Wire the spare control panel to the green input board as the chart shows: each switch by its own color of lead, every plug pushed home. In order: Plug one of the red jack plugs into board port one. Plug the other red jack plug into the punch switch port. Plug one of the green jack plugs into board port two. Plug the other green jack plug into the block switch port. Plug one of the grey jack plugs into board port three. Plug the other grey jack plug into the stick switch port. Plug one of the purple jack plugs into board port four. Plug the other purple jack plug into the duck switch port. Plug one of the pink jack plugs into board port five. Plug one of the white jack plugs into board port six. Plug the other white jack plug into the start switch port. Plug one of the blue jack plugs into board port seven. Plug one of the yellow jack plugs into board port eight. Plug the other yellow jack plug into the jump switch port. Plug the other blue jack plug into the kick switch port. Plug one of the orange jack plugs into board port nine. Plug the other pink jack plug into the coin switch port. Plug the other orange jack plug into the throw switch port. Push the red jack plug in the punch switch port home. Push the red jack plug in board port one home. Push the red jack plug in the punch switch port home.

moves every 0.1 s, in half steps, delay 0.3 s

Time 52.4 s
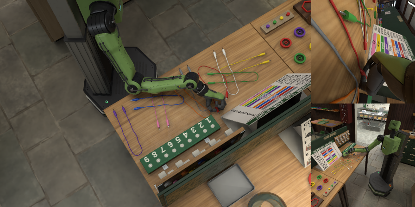C569 R551922402517567428598499522001t516534606i519554609m507546563r490543555e450903436

Rt500498500i500502500
R496512500t500496501i499503500
Rt500496500i499504500
Rt500494500i499510500m500499504r500498504
Rt501495500i499510501m500498507r500497506
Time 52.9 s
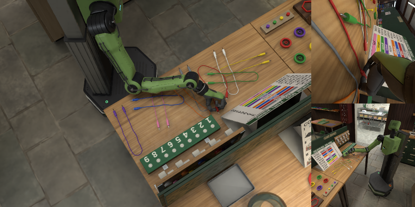C569 R551922403517567428597500522003t516532607i519556608m507546563r490543555e450904436

Rt501496500i498510502m500498507r500498508
Rt502501500i499505501m499499508r500499507
Rt501503499i500499500m499500505
Rt502508498i501492498m500501500r500501500
Rt502512496i502487496m500500497r500500497
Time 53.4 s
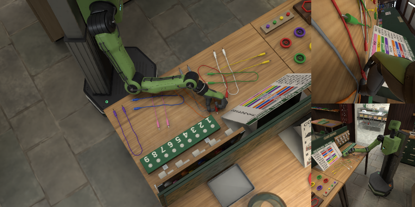C569 R551922403517568428597500523013t516526606i518565607m507543570r490540563e450904436

Rt502511496i502487495m500500497r500500497
Rt501506498i501493498m500500497r500500497
R498506498t502513495i502488495m500500497r500500497
Rt502516492i503485492m500500497
Rt502517491i503483491m500500497r500501497
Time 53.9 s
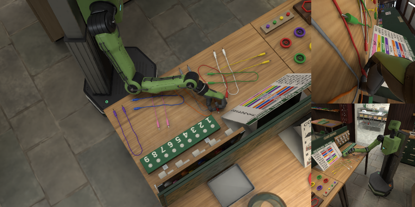C569 R551922403517568428597500523001t517534604i519558605m506543570r490540562e450904436

Rt503518490m500500497
Ri504482490m500500497r500501498
Ri503482489m500501498r500501498
hold
hold
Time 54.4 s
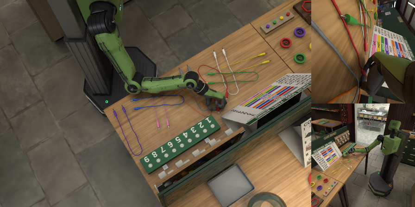C569 R551922403517568428597500523000t518537605i519557606m506543565r490541558e450904436

R498506496m500501499r500501499
hold
hold
R496504496
R498498496
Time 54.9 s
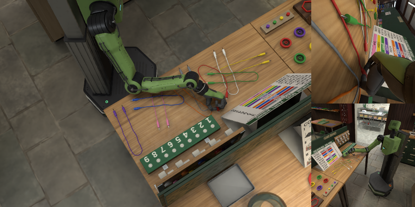C569 R552922403517568428597500523000t518537604i519557606m506545563r490543556e450904436

R498488496
R498468498498502500500
R498446500498502498500t502514493i503485492m500500499
R500450500498502500500t501509496i502489495r500501499
R500474500498502500500t501507497i502491496
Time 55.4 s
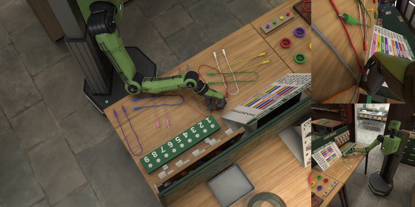C569 R551920403516568428598500522000t518537604i519557607m506545563r490543556e450904436

hold
Rr500499501
hold
hold
R505486490507504478500
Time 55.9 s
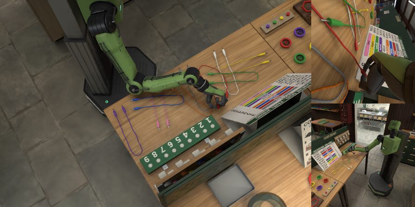C569 R551913403515566427598500521000t517536605i520557608m506545562r490544555e452902435

R511472479515508455500
R510466475523506446500t502509496i501490495m500500501
R509466477525502448500
R505468482527496450500t502511494i500488493
R499472484529490454500t503513493i500487491
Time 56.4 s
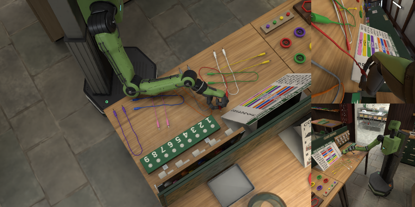C569 R553909400527567431596479516000t517536605i520557608m506545562r490543556e448901431

R493478486529484458500t503515491i498486490
R487482487532480464500t504514493i497487491
R479488489534476470500t504512495i500488493m500500499
R475492492537472476500t504507497i501492496r500501499
R465496492539468483500t503508496
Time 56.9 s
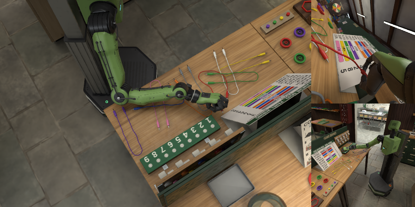C569 R554901396560564452577437512000t516537605i520556607m506545563r490543556e435896419

R457502491539466489500
R449504489540464497500t501509496
R441504488540464505500t501511495i502490494r500499501
R431504486539464514500t501513493i502488492m500500501
R425502483539464520500t502515492i502486491
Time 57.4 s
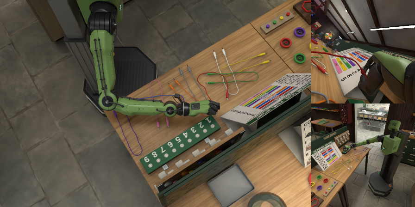C569 R546900395578562493563422506000t519535605i519556608m506545562r490544555e423883407

R420496479540466527500t503516491i501485490
R418490477538468532500t503518490i503483489
R418482475534470536500t503519489i504483488
R422478477531474538500
R451484487518484525500t503518489
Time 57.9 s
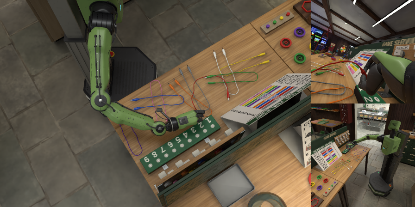C569 R526901393562568540574433500000t518536605i519556607m506545563r490543556e417864397

R482494497507494510500
Rt503516491i504484490
Rt502512494i503488493m500500499r500501499
Rt501507497i502492496 B501500501
B507500511
